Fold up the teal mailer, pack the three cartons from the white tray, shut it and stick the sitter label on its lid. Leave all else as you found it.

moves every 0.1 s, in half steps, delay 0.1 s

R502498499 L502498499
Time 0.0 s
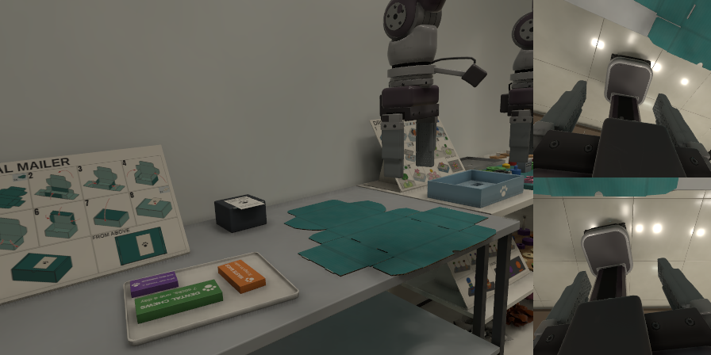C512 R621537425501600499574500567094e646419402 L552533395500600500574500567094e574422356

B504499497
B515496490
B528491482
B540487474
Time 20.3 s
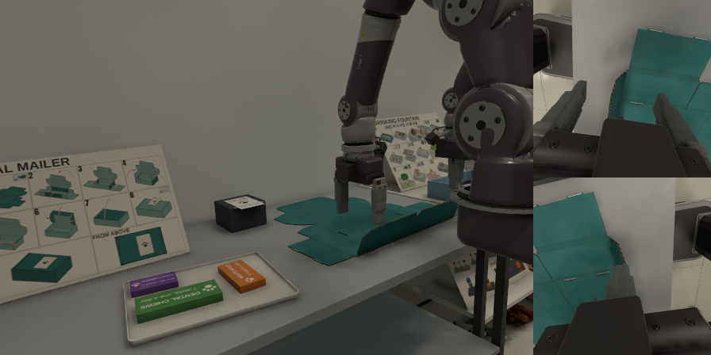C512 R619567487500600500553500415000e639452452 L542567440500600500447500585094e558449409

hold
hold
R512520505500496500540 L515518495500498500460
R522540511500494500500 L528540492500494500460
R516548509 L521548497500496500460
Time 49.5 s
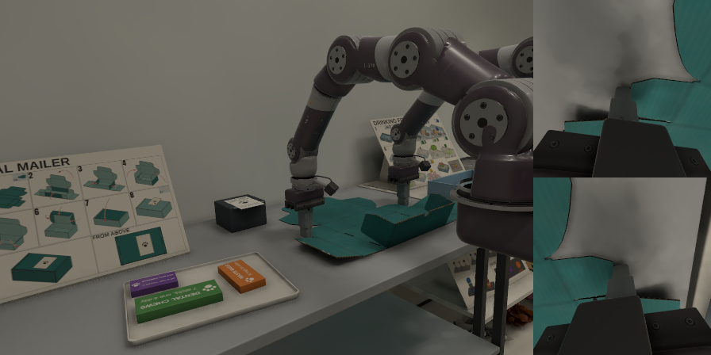C512 R602591534500600500584500554000e625489485 L516591478499600499583501555000e541484435

hold
R492498494496500505500 L506498502505500494500
R492496494494500510500 L507496504508500491500
R494494492491500513500 L507492504509500487500
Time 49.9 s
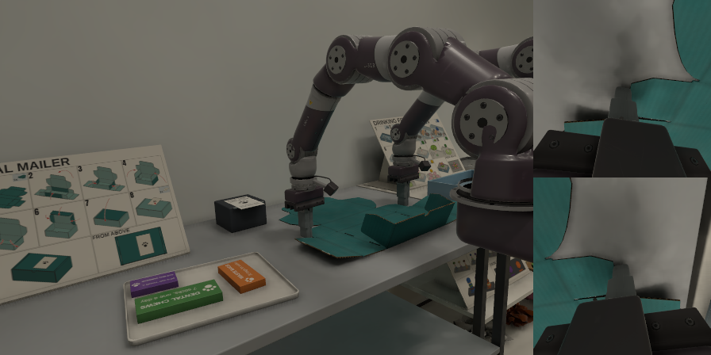C512 R602591534498600499584502554000e626489486 L516590478502600501583498555000e540483435

R494492492490500515500 L509490502510500485500
R494490492489500517500 L509488502511500483500
R494488495490500515500 L507488504511500483500
R494490495494500510500
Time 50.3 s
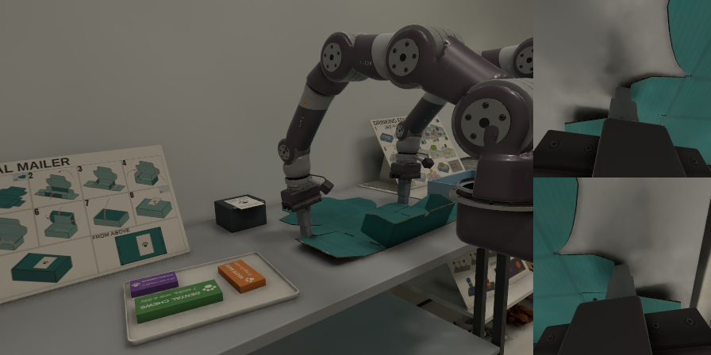C512 R601589533488599492583514554000e629489487 L516589478512599508582485555000e536482432

L506496502
hold
L506498502503500497500
hold
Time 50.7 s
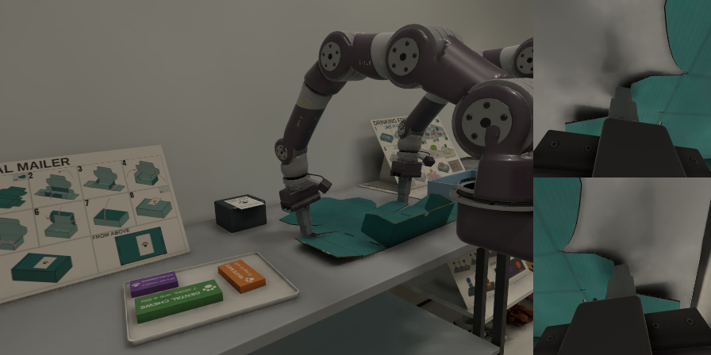C512 R601589533487599491583516554000e630489488 L516588478513599509582484555000e536482432

R495500493
R495498493 L506498502
R494488492496502505500 L510486503503500497500
R491476489 L515474507504500495500
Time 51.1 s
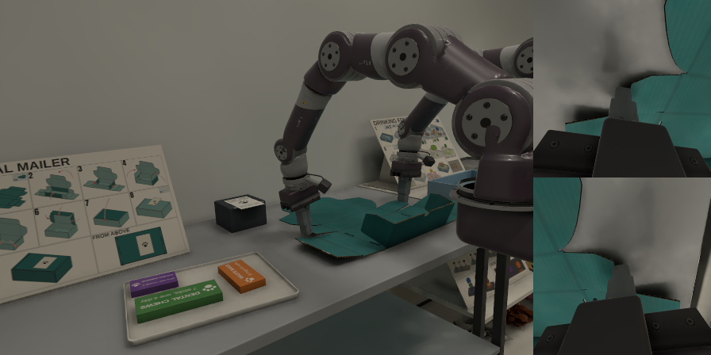C512 R601588533487599491583516554000e630489487 L516588478514599509582483555000e536482432

R486468486498500506500 L522468511
R483468486499500504500 L524468512501500498500
R494478492506502500500 L512478505502500507500
R509492502515502495500 L495492493503500515500
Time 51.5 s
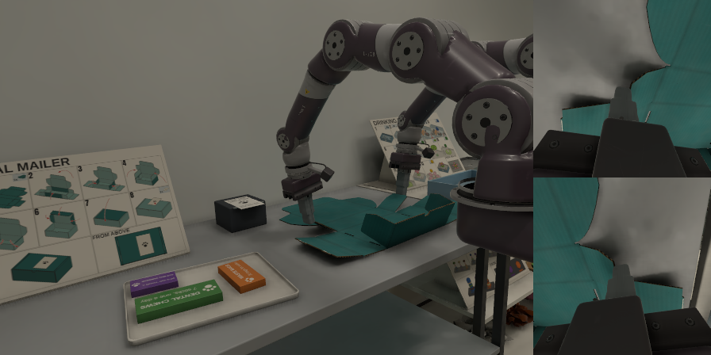C512 R599581532485598492583517554000e630484486 L518581480513599510582483555000e538478431

R525510514524502494500 L479510482503498524500
R531524519526502494500 L470524477504498527500
R518534516522502495500 L479534487505500522500
R499534510518502497500 L490536502506500518500
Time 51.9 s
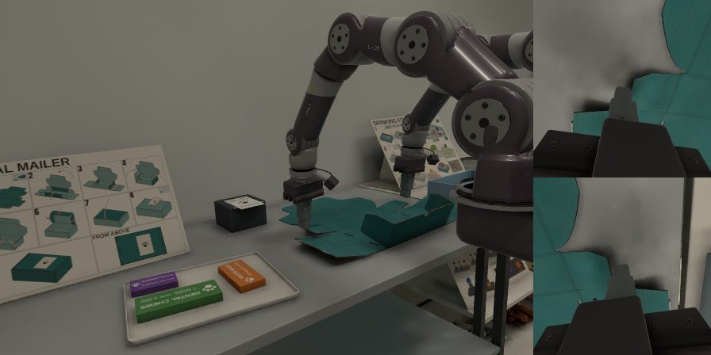C512 R604586535490599510584503554000e630482483 L514585477495599513583497555000e541476430

R497522503511500499500 L496522505
L499504502502500504500
L501498498
hold
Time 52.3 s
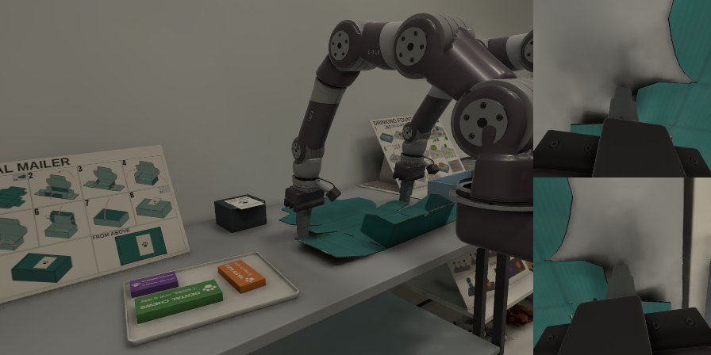C512 R604589536491599514584500554000e629483483 L513589478491599514583500555000e541478431

R498498499 L503498500
R487500491498500506500 L510500506504500495500
R479502482494500510500 L519500511506500490500
R483494483489500517500 L518494510511500483500
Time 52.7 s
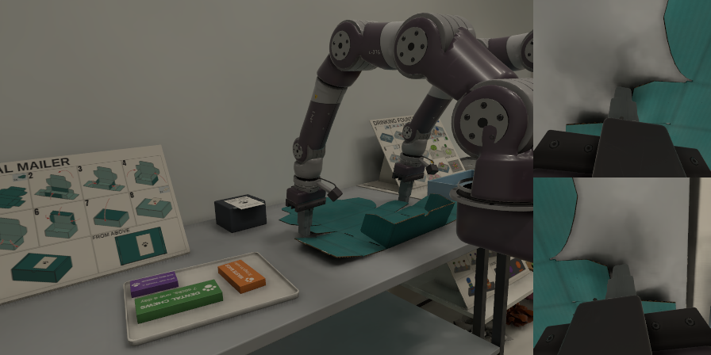C512 R602590535488598513584503554000e629483483 L515589479493598516583497555000e542478432

R486484488483500523500 L515486507517500477500
R482478484484500525500 L519478511516500475500
R473474479486500522500 L527472515514500478500
R467472474 L534468521
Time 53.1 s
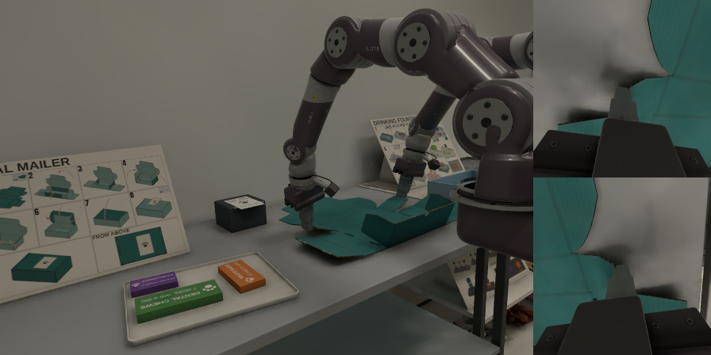C512 R599585533473596504582521553000e632482484 L517585481508596526581479554000e539477429

R459472468 L543470526502500494500
R455474470499500502500 L545474530
R453472468 L548472530
R452484464 L552484531
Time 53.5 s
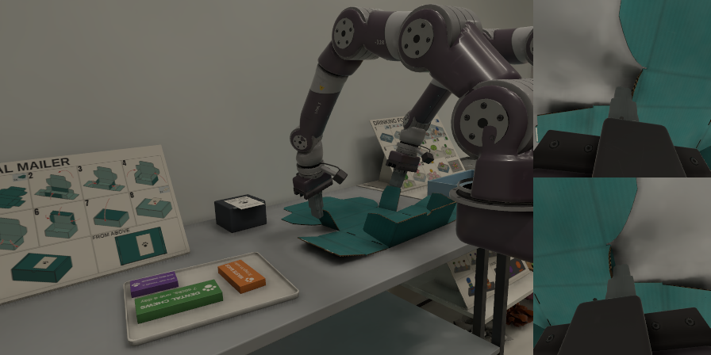C512 R590579527470595501581525552000e630478480 L526578487512595528581474553000e543473429

R450498463 L554498533
R450514466500500500500 L549516532502500501500
R455528470501500498500 L542530528500500503500
R465534476 L534536521
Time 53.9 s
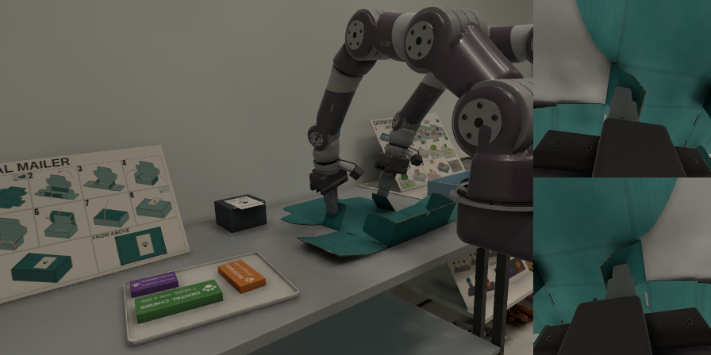C512 R578582520471596502582524552000e622478476 L538581494510595528581476554000e551475434

R474532481 L527534515
R483530486 L519530508500500500500
R491526489 L512524505
R497514495 L506514502
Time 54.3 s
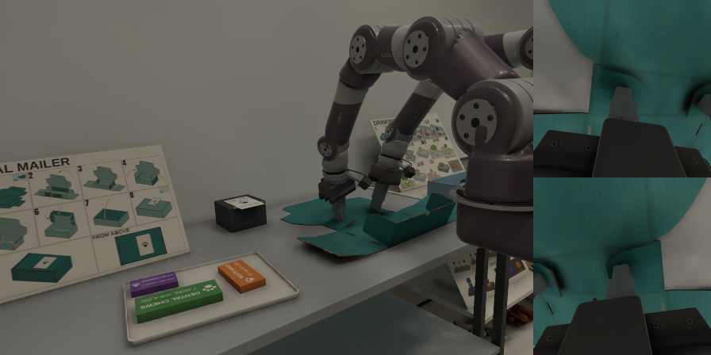C512 R574588517471596502582524553000e619482476 L542587497510596527581476554000e552479437

R500504497 L501502498
R503488500 L498486496
R510468503 L491464492
R525446514 L477444483
